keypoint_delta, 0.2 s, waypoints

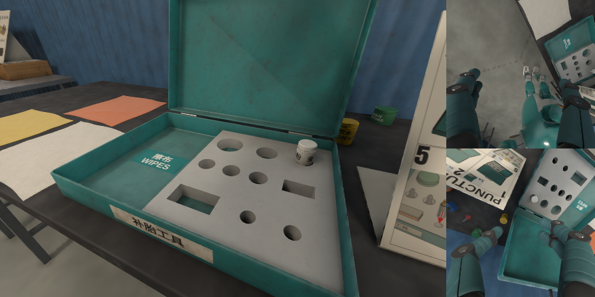R 227 -91 289, -3 99 13, -99 -1 -11, 59, tips 0 -39 146, 12 38 146, -12 37 146. L -390 -242 100, 0 100 0, 85 0 52, 126, tips 0 75 145, 12 -74 147, -12 -74 147. Base. Head -31 32. Camera 241, 0 52 85, 100 0 0

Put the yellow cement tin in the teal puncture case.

R539496504501500511495500494t500500500i500500500m500500500 L500500500 E501500
